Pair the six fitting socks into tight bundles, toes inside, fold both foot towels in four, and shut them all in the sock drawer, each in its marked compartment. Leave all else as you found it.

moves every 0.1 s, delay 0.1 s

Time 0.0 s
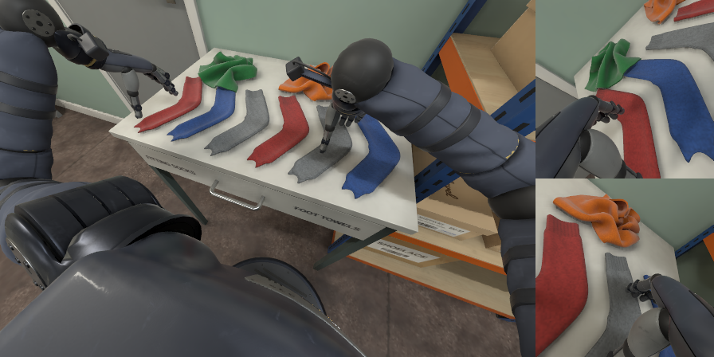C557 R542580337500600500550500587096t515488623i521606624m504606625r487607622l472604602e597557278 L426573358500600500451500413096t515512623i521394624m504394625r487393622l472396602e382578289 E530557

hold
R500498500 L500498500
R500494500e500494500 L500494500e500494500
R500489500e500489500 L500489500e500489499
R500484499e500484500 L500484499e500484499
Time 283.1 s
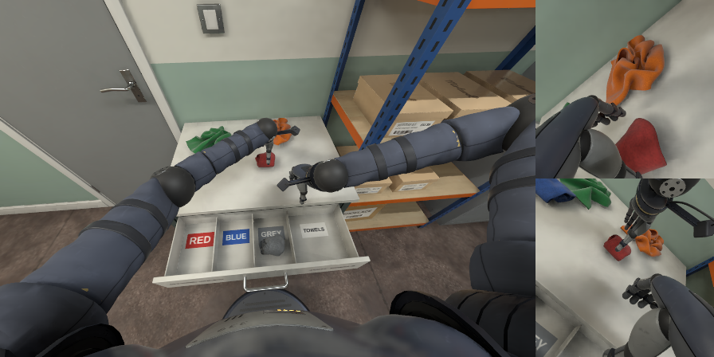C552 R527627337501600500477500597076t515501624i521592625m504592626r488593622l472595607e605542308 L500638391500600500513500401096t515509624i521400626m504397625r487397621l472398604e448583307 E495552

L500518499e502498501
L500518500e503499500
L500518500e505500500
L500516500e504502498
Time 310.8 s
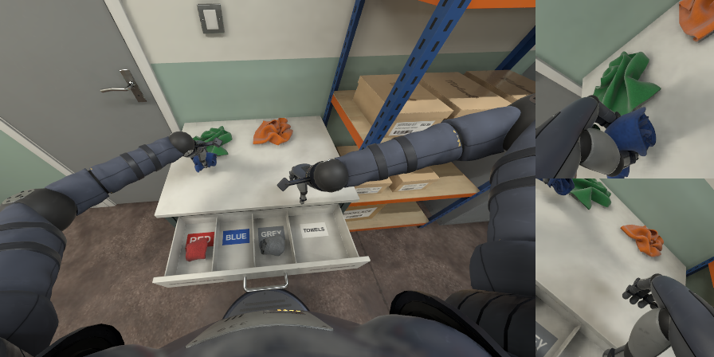C552 R527627337501600500477500597076t515501624i521592625m504592626r488593622l472595607e605542308 L436637378499600502519502402011t515471625i521444626m504445626r487452622l473451610e392578288 E495552

L506489489
L510490486
L514490483499501500500e496495498
L516491481e496495498
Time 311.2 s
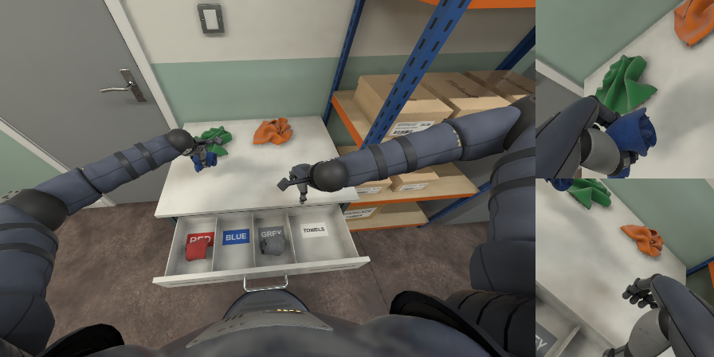C552 R527627337501600500477500597076t515501624i521592625m504592626r488593622l472595607e605542308 L440632373500600501518501402011t515471625i521444626m504445626r487452622l473451610e390576287 E495552

L518492479e497498498
L519493478499501500500e499500499
L520494478e500499500
L519495479499501500500
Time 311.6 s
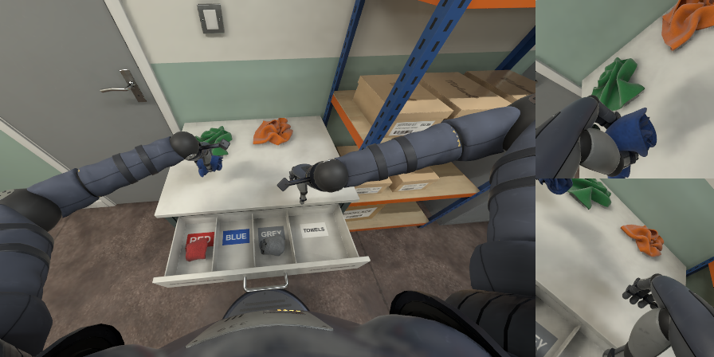C552 R527627337501600500477500597076t515501624i521592625m504592626r488593622l472595607e605542308 L447629363499600500516500401011t515471625i521444626m504445626r487452622l473451610e389576287 E495552

R500500500 L518496480
L517498480500501500500
L516500481500501500500
L515500482499501500500
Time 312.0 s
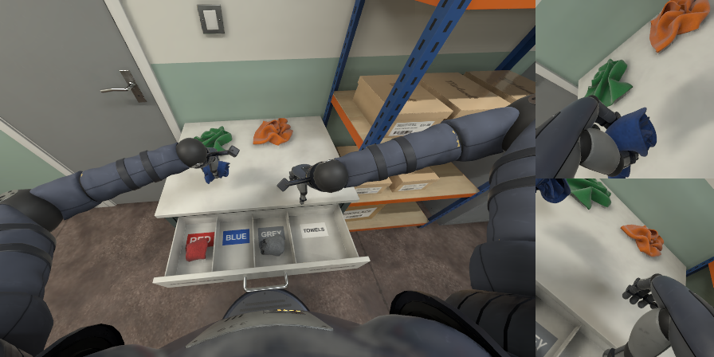C552 R527627337501600500477500597076t515501624i521592625m504592626r488593622l472595607e605542308 L455628355499600500515500401011t515471625i521444626m504445626r487452622l473451610e390577287 E495552

L514500483499501500500
L513500483
L512500484500501500500
L512500485
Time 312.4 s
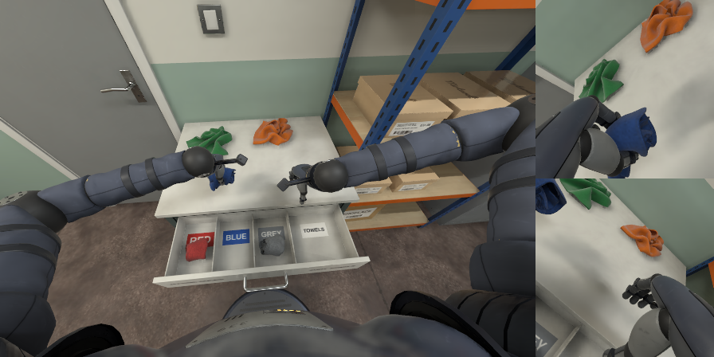C552 R527627337501600500477500597076t515501624i521592625m504592626r488593622l472595607e605542308 L462628346500600500514500401011t515471625i521444626m504445626r487452622l473451610e391579287 E495552

L512500486e504500504
L510500488
L505500493
L502500497499501500500
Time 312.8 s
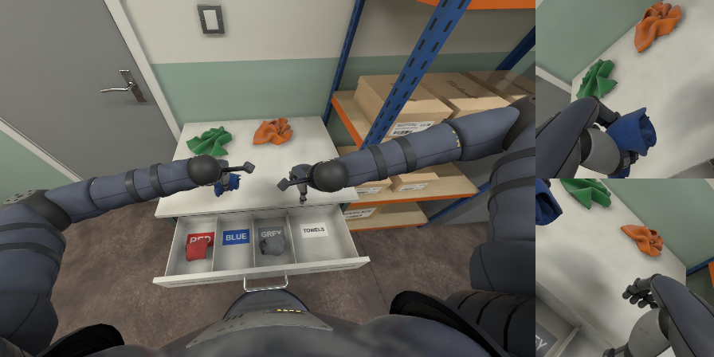C552 R527627337501600500477500597076t515501624i521592625m504592626r488593622l472595607e605542308 L466628342500600500514500401011t515471625i521444626m504445626r487452622l473451610e393580289 E495552

hold
hold
hold
hold
hold
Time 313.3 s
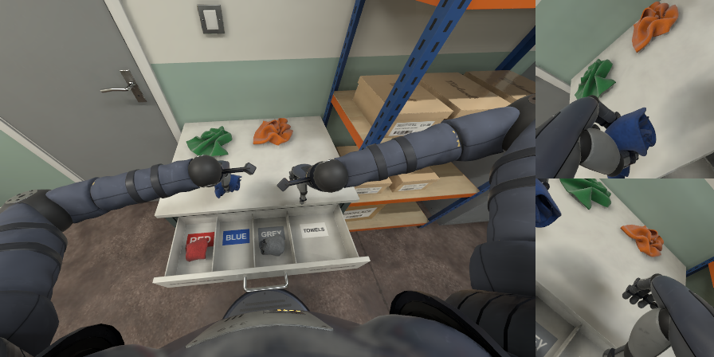C552 R527627337501600500477500597076t515501624i521592625m504592626r488593622l472595607e605542308 L466628341500600499513499401011t515471625i521444626m504445626r487452622l473451610e393579289 E495552

hold
hold
L500500500501500500500
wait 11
L505500493
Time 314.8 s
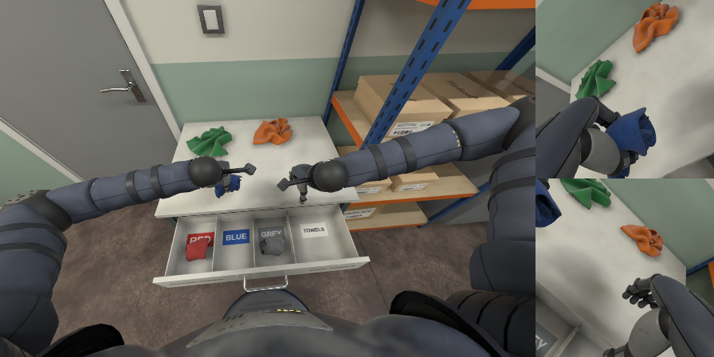C552 R527627337501600500477500597076t515501624i521592625m504592626r488593622l472595607e605542308 L466628341500600500513500401011t515471625i521444626m504445626r487452622l473451610e393580288 E495552

L509501487
L511502484
L511502483
L510503483
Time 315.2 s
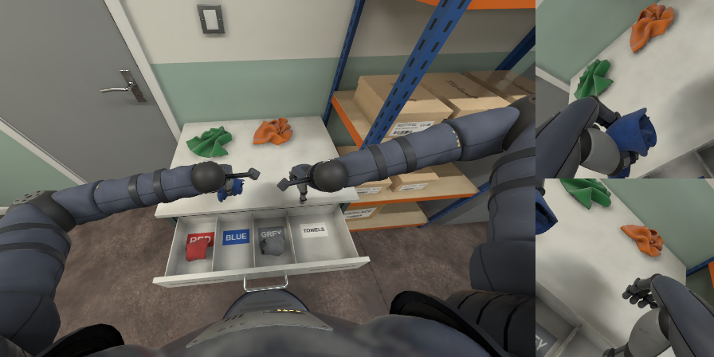C552 R527627337501600500477500597076t515501624i521592625m504592626r488593622l472595607e605542308 L470628336500600500513500401011t515471625i521444626m504445626r487452622l473451610e395582289 E495552

L510504484
L509504484
L507505484
L507507484e504505501
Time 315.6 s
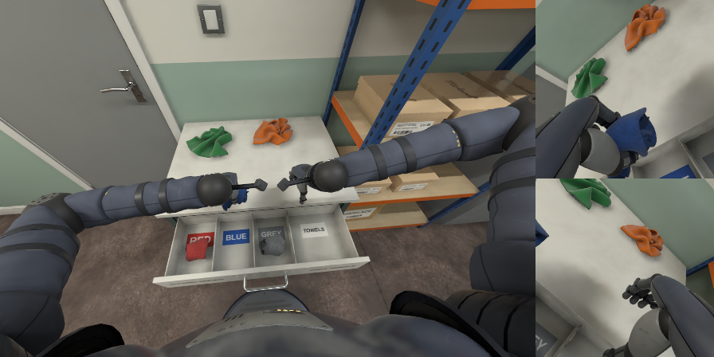C552 R527627337501600500477500597076t515501624i521592625m504592626r488593622l472595607e605542308 L474630329500600500513500401011t515471625i521444626m504445626r487452622l473451610e397585289 E495552

L505507485e503505500
L504507486e501506498
L502509486e500507497
L500510487e498506496
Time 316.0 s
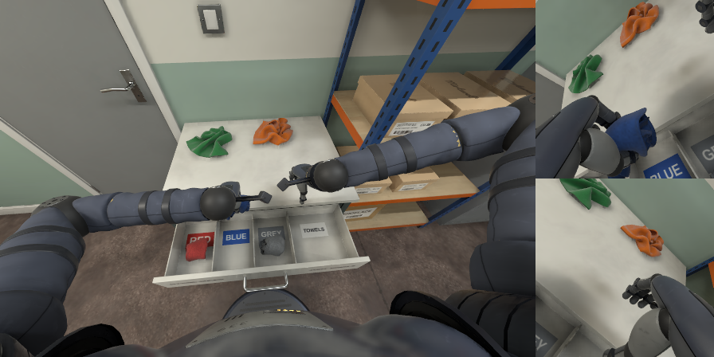C552 R527627337500600500477500597076t515501624i521592625m504592626r488593622l472595607e605542308 L476633322500600500513500401011t515471625i521444626m504445626r487452622l473451610e398588289 E495552

L498511488
L494513488500500499500
L491516489
L489518490
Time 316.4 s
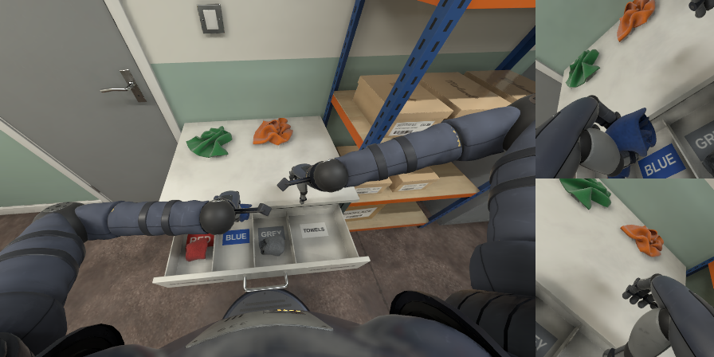C552 R527627337500600500477500597076t515501624i521592625m504592626r488593622l472595607e605542308 L474638317500600500513500401011t515471625i521444626m504445626r487452622l473451610e396590285 E495552

L489520491
L490521493
L493521495e495504492
L496521497e498504495
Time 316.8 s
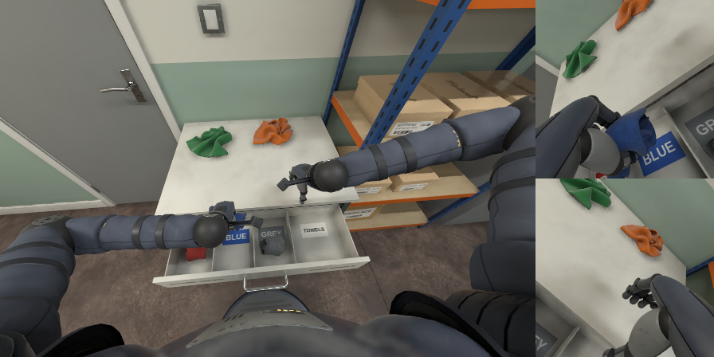C552 R527627337500600500477500597076t515501624i521592625m504592626r488593622l472595607e605542308 L470647314501600500513500401011t515471625i521444626m504445626r487452622l473451610e392593280 E495552

L499520500e501506496
L500521500e503508495
L500522500e503508496
L500522500501500500500e503507497
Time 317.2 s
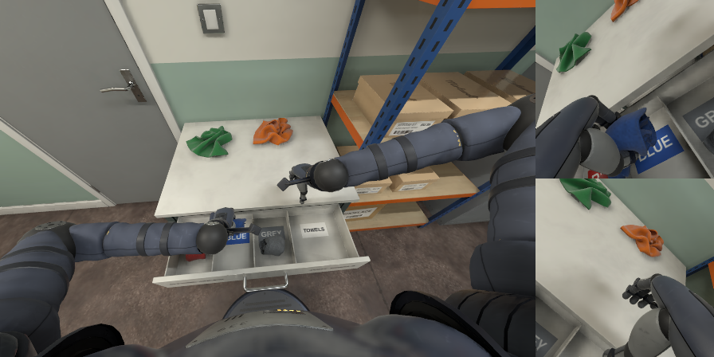C552 R527627337500600500477500597076t515501624i521592625m504592626r488593622l472595607e605542308 L469657313500600500513500401011t515471625i521444626m504445626r487452622l473451610e393596278 E495552

L500522500
L500520500
L500518500
L500516499
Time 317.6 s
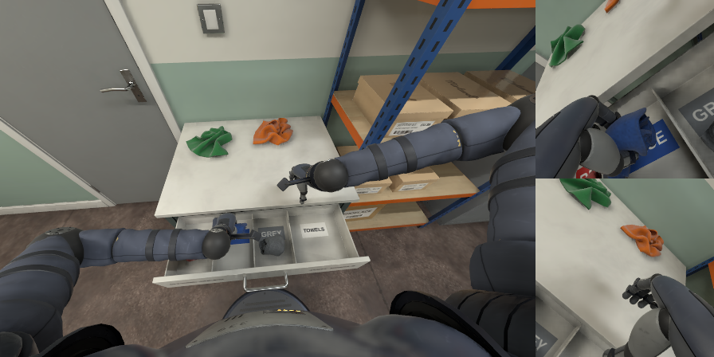C552 R527627337501600500477500597076t515501624i521592625m504592626r488593622l472595607e605542308 L469666313500600500513500401011t515471625i521444626m504445626r487452622l473451610e394599276 E495552

L500514497
L501512491
L501510487
L501509485
